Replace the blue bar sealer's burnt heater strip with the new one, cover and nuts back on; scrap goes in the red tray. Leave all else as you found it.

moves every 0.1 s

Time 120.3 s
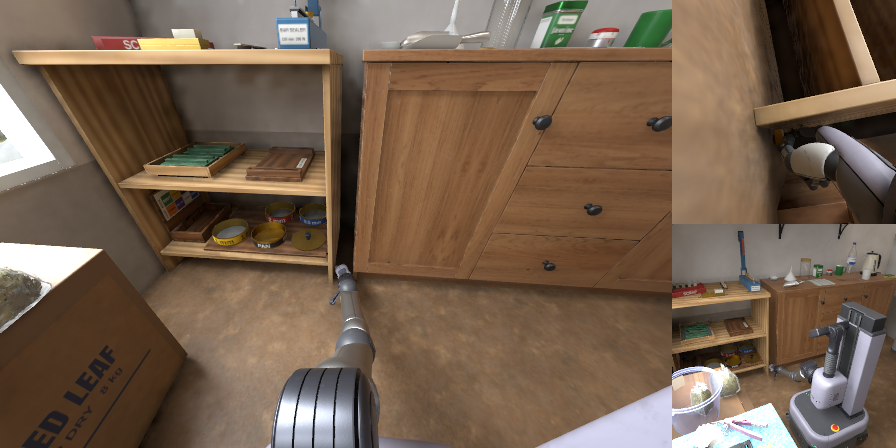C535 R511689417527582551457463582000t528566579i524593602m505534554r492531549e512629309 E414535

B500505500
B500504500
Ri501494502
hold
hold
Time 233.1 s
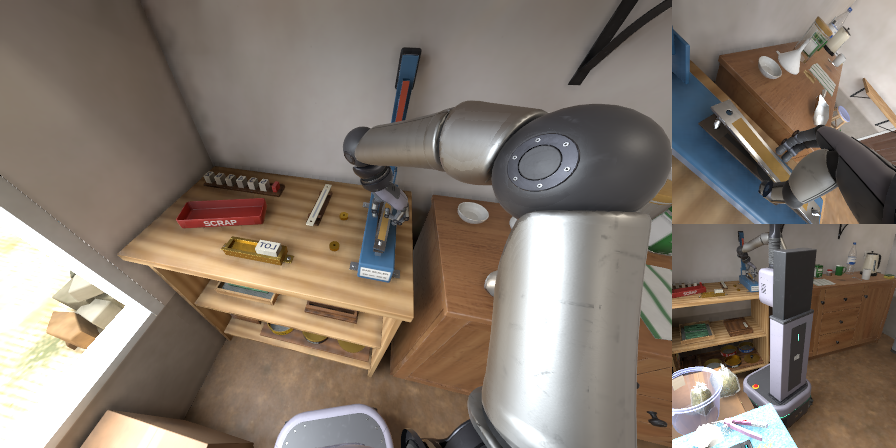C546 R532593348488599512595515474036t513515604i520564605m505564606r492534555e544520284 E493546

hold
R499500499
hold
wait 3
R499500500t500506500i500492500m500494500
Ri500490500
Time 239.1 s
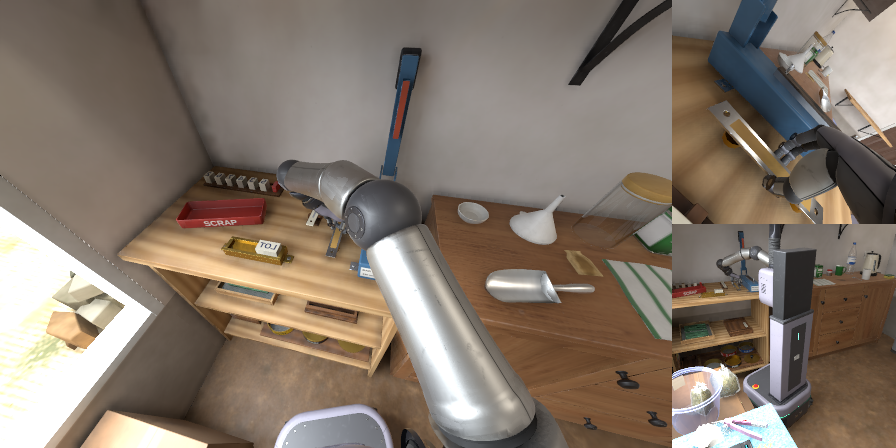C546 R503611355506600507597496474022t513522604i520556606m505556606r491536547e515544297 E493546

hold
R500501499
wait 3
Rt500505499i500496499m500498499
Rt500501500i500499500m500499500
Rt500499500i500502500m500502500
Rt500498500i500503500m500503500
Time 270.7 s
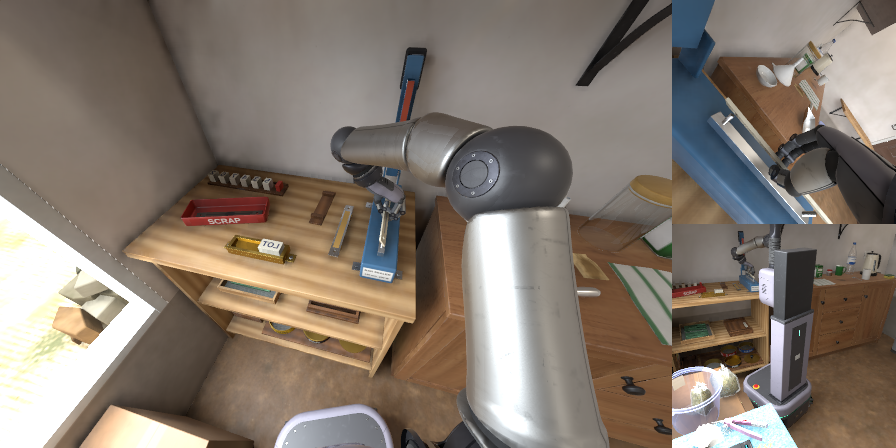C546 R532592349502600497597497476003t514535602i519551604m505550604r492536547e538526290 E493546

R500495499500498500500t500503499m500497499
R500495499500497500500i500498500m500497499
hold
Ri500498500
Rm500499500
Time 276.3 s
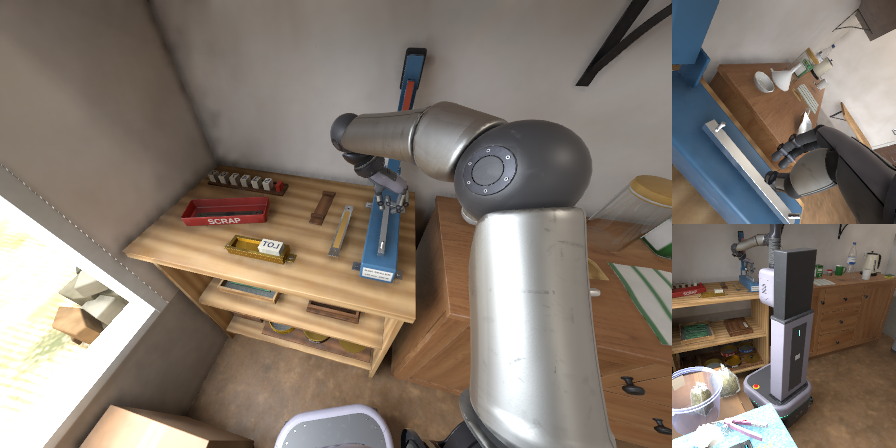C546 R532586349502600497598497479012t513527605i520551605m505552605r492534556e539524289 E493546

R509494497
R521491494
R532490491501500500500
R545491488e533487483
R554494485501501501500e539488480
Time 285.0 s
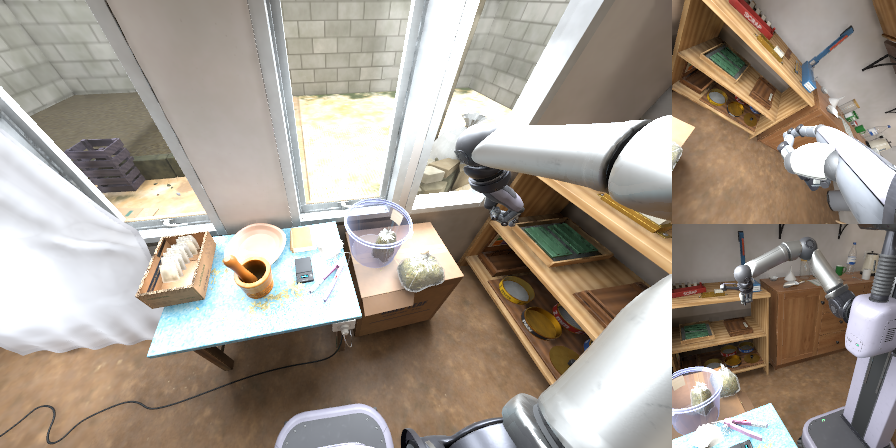C546 R587588336499600497597501474000t528566580i524592602m505534554r491531549e573520271 E493546

R517546497494506501500e497515522
R522553494493508501500e498519525
R526559491493509500500e499523527
R531565486493510500500e499527529
R535568481493510498500e500531529
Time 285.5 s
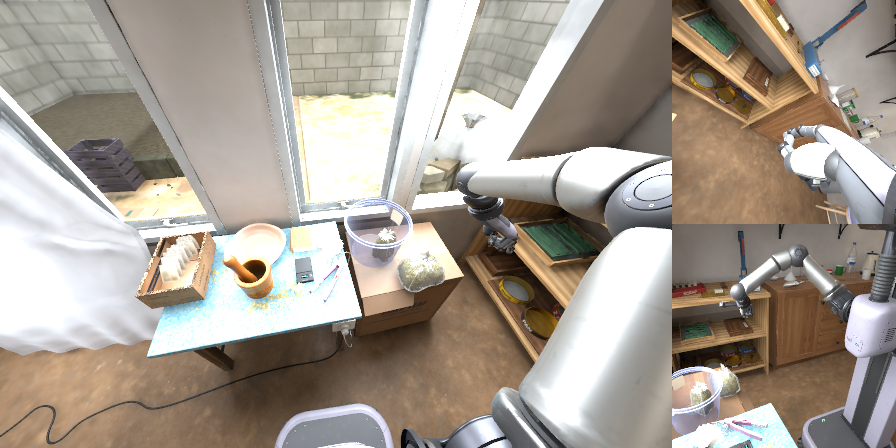C546 R596610333496599488593499464000t528566580i524592602m505534554r491531549e572528281 E493546

R540571474492510497500e500536529
R546571467492510495500e500540529
R551570459492510493500e500545528
R556567452492510490500e500548525
R560562446492508488500e501553522
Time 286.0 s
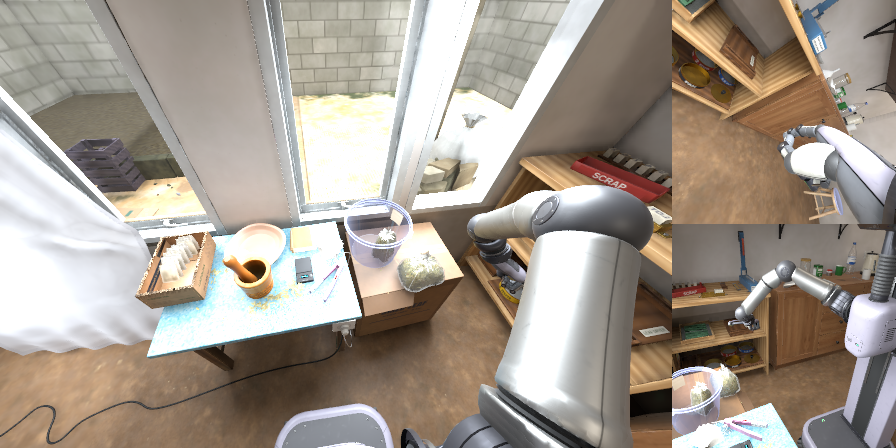C546 R615639319500597476587488451000t528566580i524592602m505534554r491531549e572545293 E493546

R565555440492506486500e500556519
R569547436493504484500e502559514
R572538434493501483500e503561509
R573528434492498482500
R574518435491494482500e504564498
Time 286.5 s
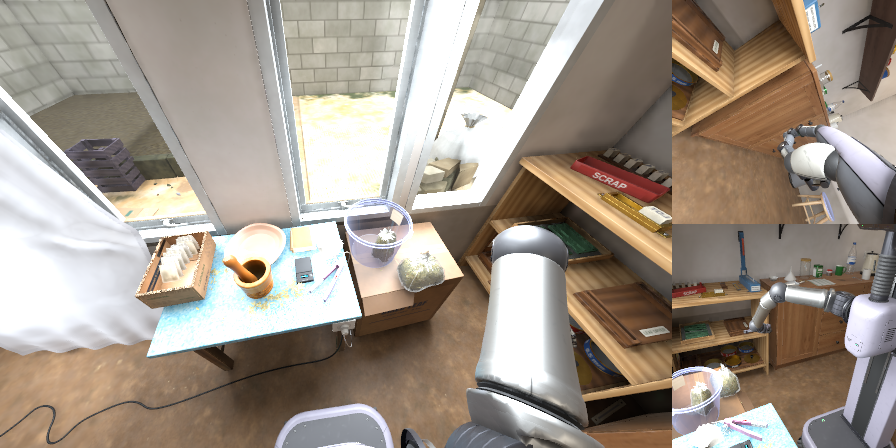C546 R644659294519592465579465449000t528566580i524592602m505534554r491531549e573568298 E493546

R573508439491490482500e503565494
R571500446491487483500e503563488
R567493454490483484500e503561483
R563490462489481487500e505559476
R557489470487478489500e506557471
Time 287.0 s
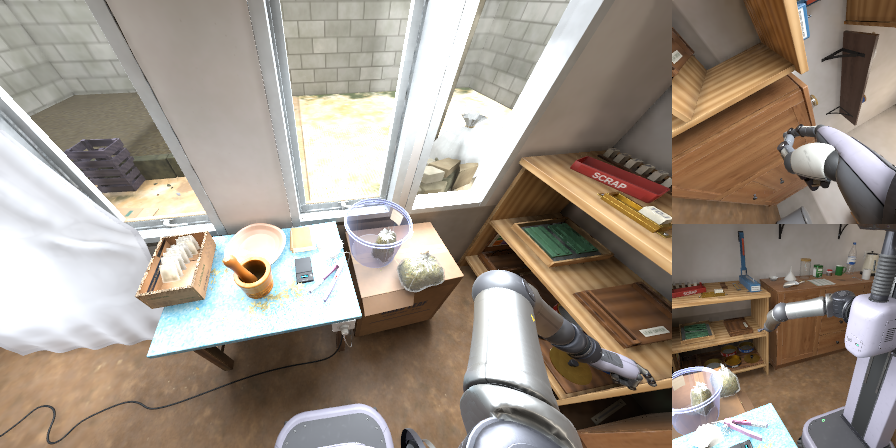C546 R673659272545579459575442470000t528566580i524592602m505534554r491531549e575593294 E493546

R551490478486476493500e507553467
R543493485485475496500e507548464
R536498491484475499500e507544461
R528504494483475502500e507539458
R521511495483476505500e507535457
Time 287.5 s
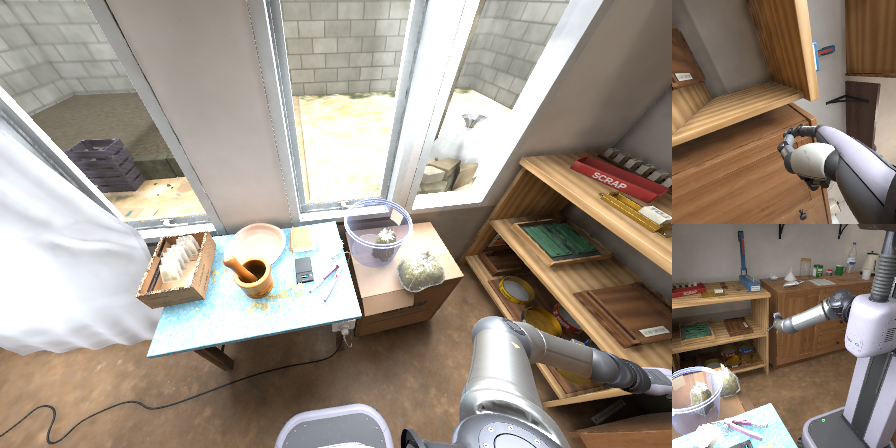C546 R692657266563568463576435509000t528566580i524592602m505534554r491531549e578613279 E493546

R515517495482477508500e507530456
R509523493482479510500
R504527490481481512500
R499530486481484513500
R496531482482486513500
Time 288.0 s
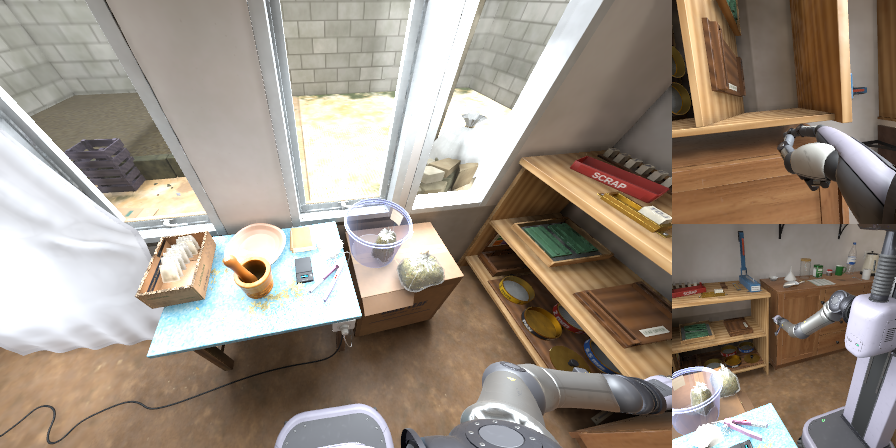C546 R696666263564568463576454546000t528566580i524592602m505534554r491531549e580623263 E493546

R493531478483488513500
R492530476483490513500
R491528475484491512500
R491524475486493511500
R491520475488495510500
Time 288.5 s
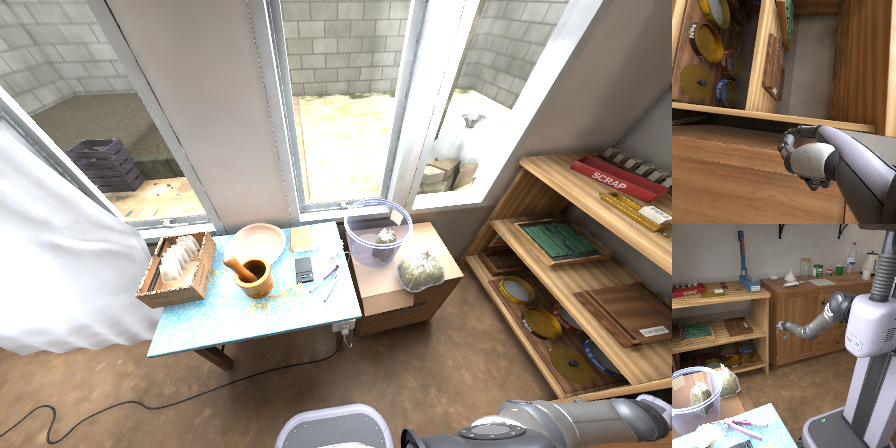C546 R693679253558569456573480565000t528566580i524592602m505534554r491531549e582626249 E493546

R491517478490496509500
R493513482492497507500
R494509486494498505500
R496505491496499503500
hold
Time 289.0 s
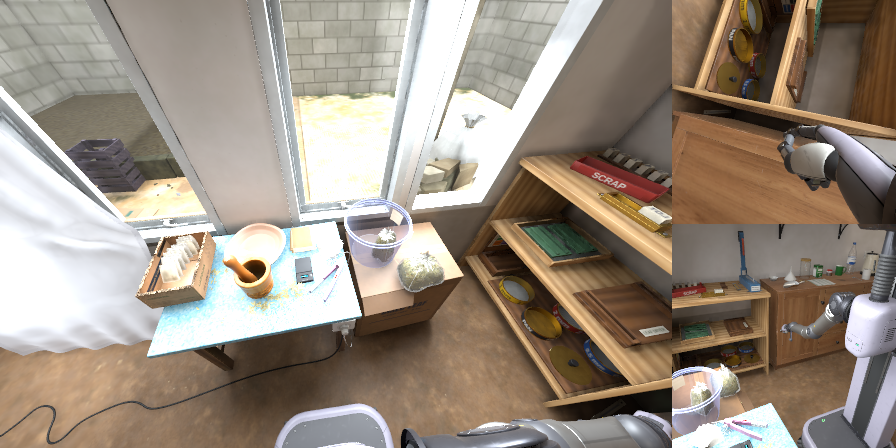C546 R691684246553569451572494569000t528566580i524592602m505534554r491531549e583627244 E493546

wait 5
R500498501
hold
hold
hold
E498500
E484498
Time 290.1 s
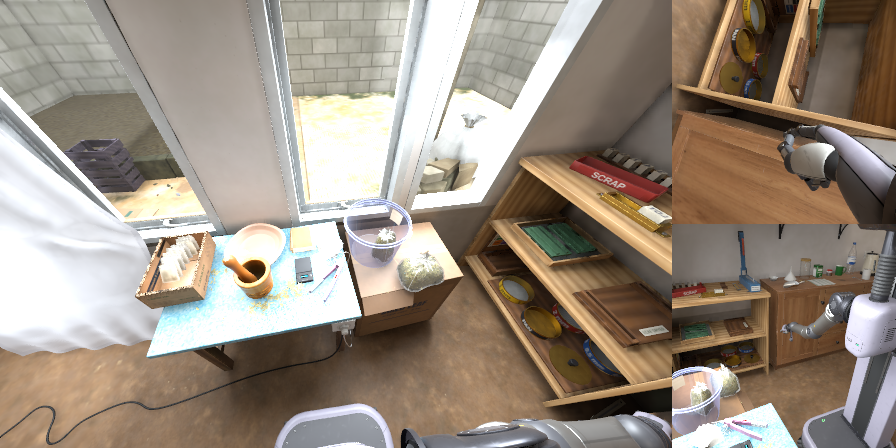C546 R690685246553569451572495570000t528566580i524592602m505534554r491531549e583626244 E493546

E458494
E426490
E394486
E368483
E350481
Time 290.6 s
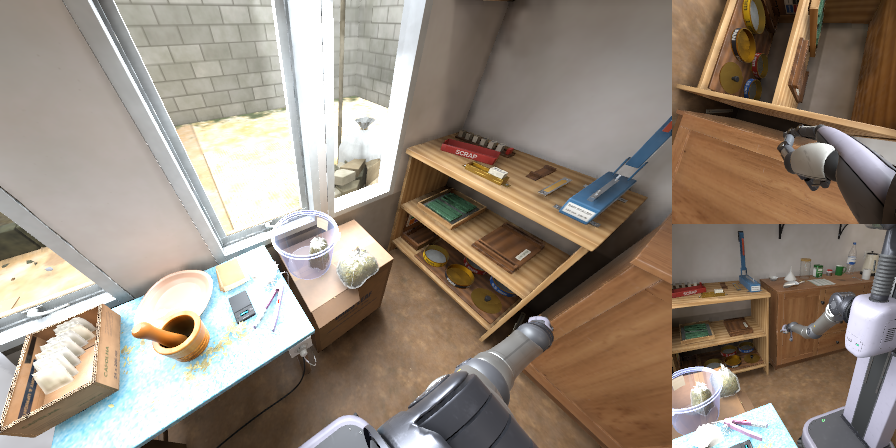C542 R661686330569569480532495595000t528566580i524592602m505534554r491531549e566628279 E466542

E343479
E346480
E358481
E380484
E410488
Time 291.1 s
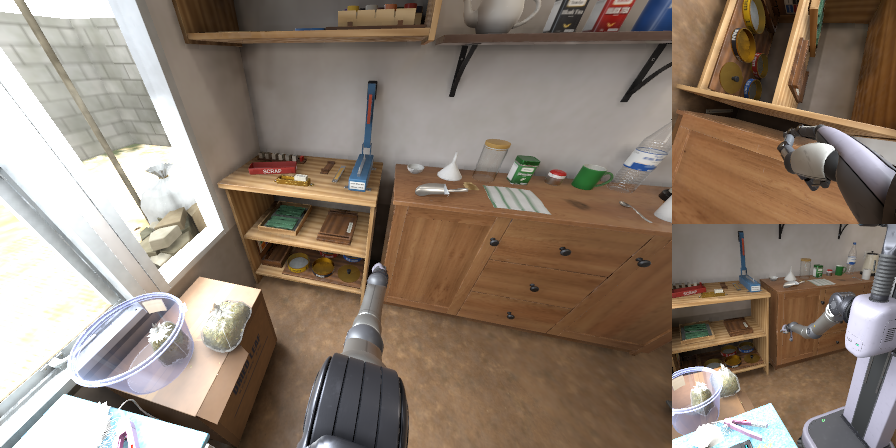C536 R545688411564569533458495590000t528566580i524592602m505534554r491531549e512630308 E422536

E445493
hold
hold
hold
hold
hold
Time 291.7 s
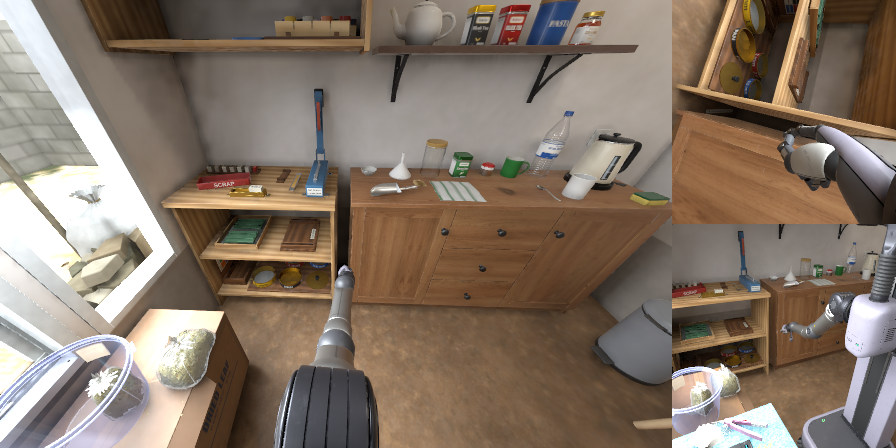C535 R519689415559569542446495584000t528566580i524592602m505534554r491531549e500631309 E414535

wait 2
R499500499
R499503499e502504500
R499507499e502508500
R500512499e502513500
R500515499e501517500
R500520499e500521501
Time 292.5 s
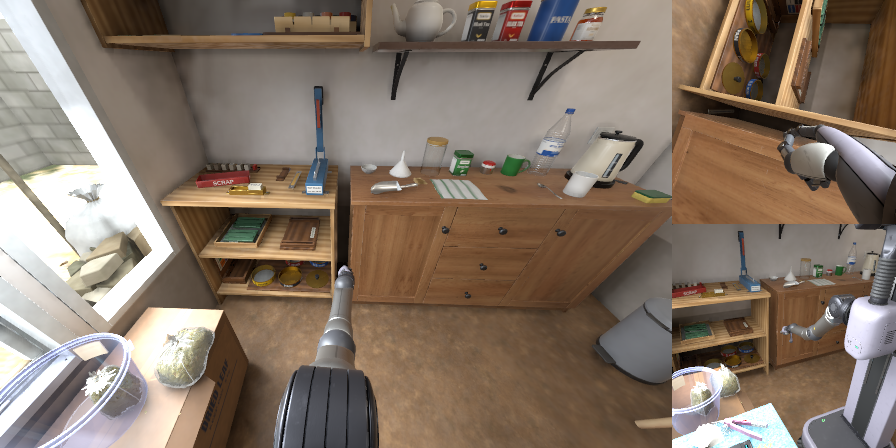C535 R519689415559569542446495584000t528566580i524592602m505534554r491531549e501631309 E414535

R500524499e500524501
R499528500e500525503
R499531500e500525504
R499532500e500525504
R500530499e500526503
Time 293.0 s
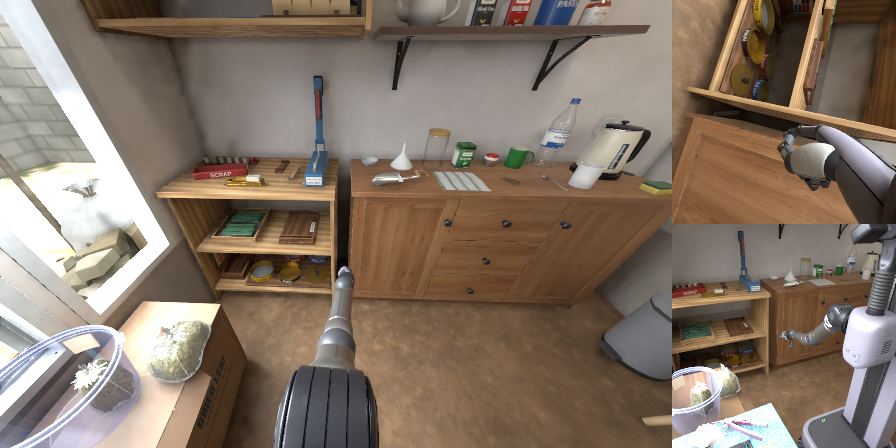C535 R519690415559569542446495584000t528566580i524592602m505534554r491531549e501630310 E414535

R500528499e500526502
R500526499e500526501
R500526499e500526501
R500525499e500527500
R500526499e500527501
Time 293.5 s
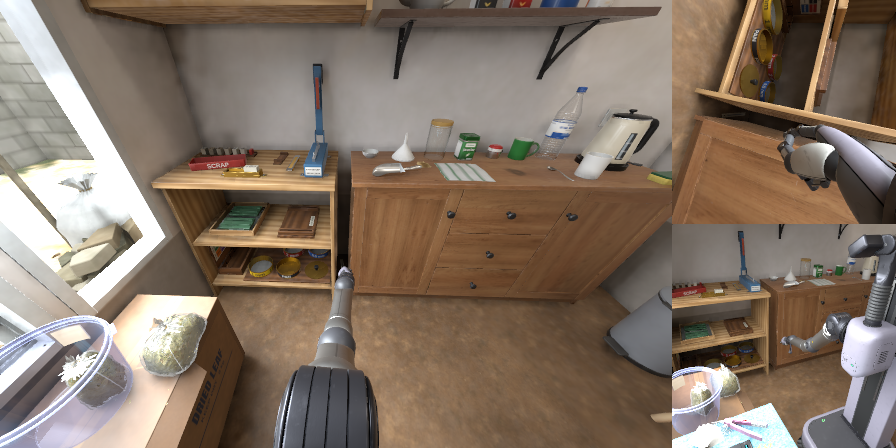C535 R519691415559569542446495584000t528566580i524592602m505534554r491531549e501630310 E414535

R499525499e500527500
R499526500e500526502
R499526500e500527501
R500527500e500527501
R500527499e500528500
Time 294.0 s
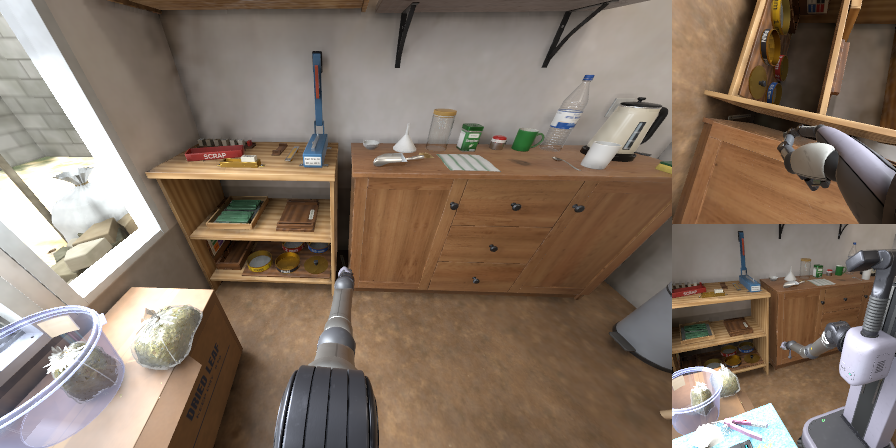C535 R519691415559569542446495584000t528566580i524592602m505534554r491531549e501630310 E414535

R500526499e500528500
R500527499e500527501
R500527499e500526501
R500527500e500526502
R500525500e500528500
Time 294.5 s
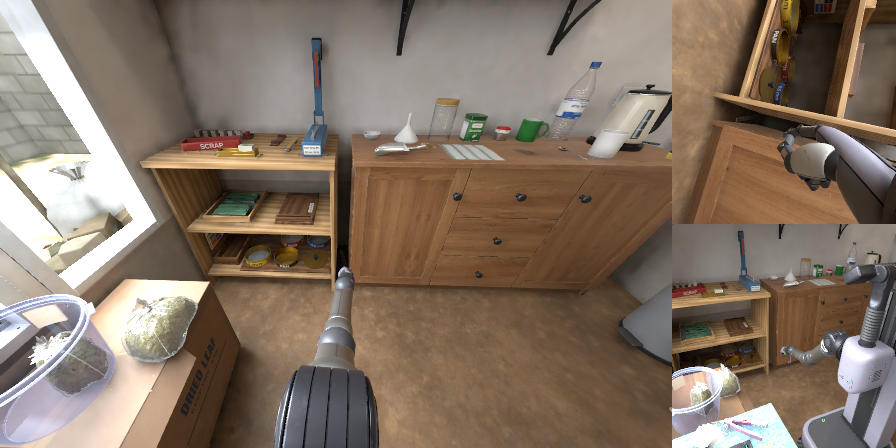C535 R519691415559569542446495584000t528566580i524592602m505534554r491531549e501630310 E414535

R500527500e500528501
R500527499e500529500
R500528499e500527501
R499526499e500527501
R499526499e500526501
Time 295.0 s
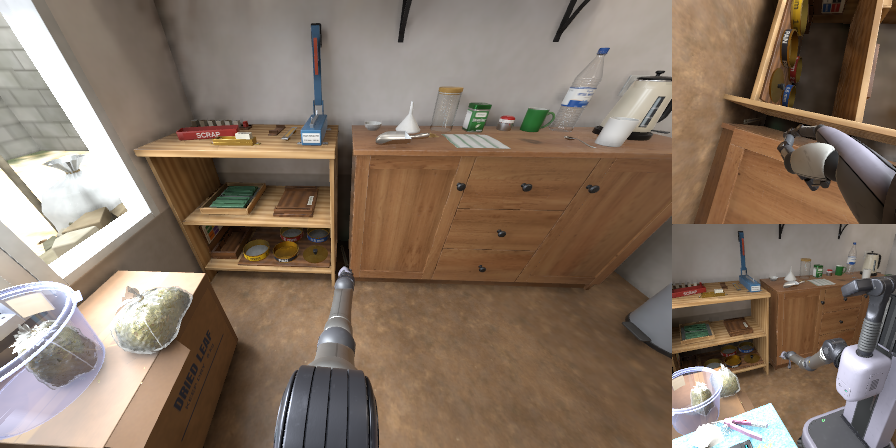C535 R519691415559569542446495584000t528566580i524592602m505534554r491531549e501630310 E414535

R500525500e500526500
R500526500e500527501
R500526500e500528501
R500527499e500528500
R500527499e500527500
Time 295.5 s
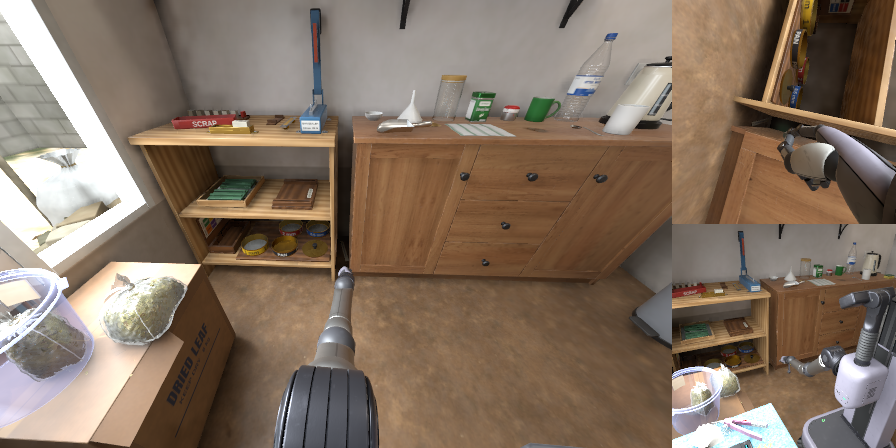C535 R519691415559569542446495584000t528566580i524592602m505534554r491531549e501630310 E414535

R500526499e500527500
R500525500e501527500
R500525500e501527500
R500526500e500527501
R500527499e500527501
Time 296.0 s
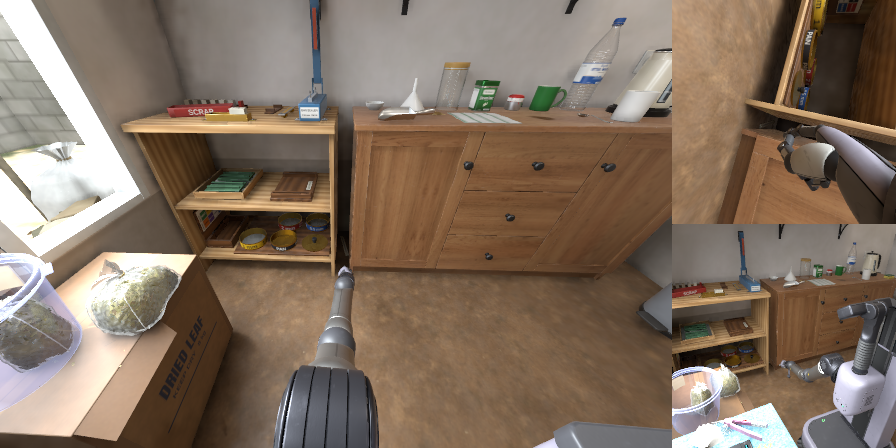C535 R519691415559569542446495584000t528566580i524592602m505534554r491531549e501630310 E414535

R499525500e500527500
R500526500e500527500
R500526500e500528500
R500525499e500529499
R500521499e500530497
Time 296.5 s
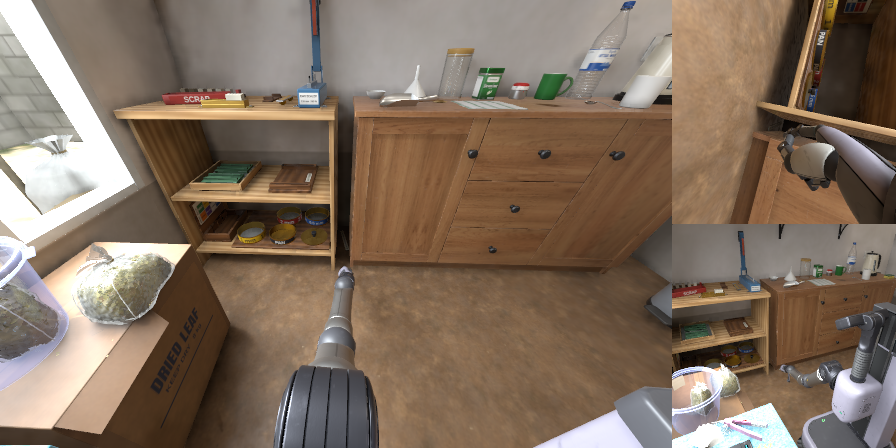C535 R519690415559569542446495584000t528566580i524592602m505534554r491531549e501630310 E414535

R500517499e501527497
R500513500e501520498
R500509500e500512500
Re500505501
hold
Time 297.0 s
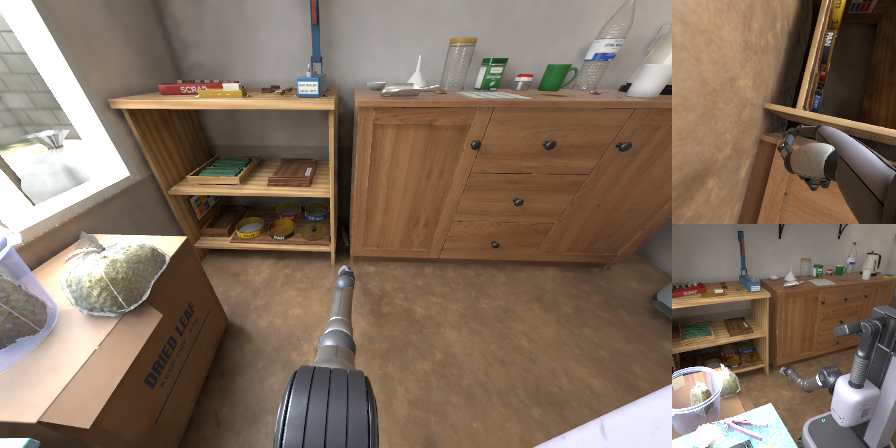C535 R519689415559569542446496584000t528566580i524592602m505534554r491531549e501631309 E414535

hold
hold
R500501500e500502500
R500507500e500508500
R500516500e500517500
R500526499e500523502
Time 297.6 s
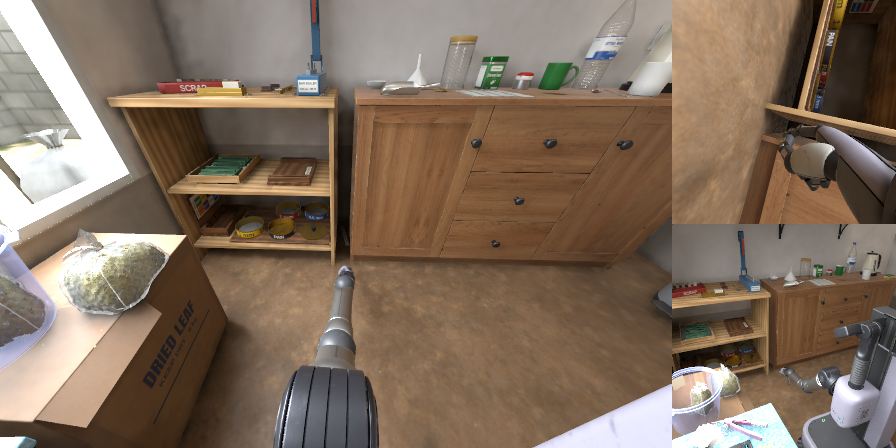C535 R519689415559569542446495584000t528566580i524592602m505534554r491531549e501631309 E414535

R500533499e499524504
R499532500e499524504
R499530500e500525503
R499527500e500527501
R500524500e500529499
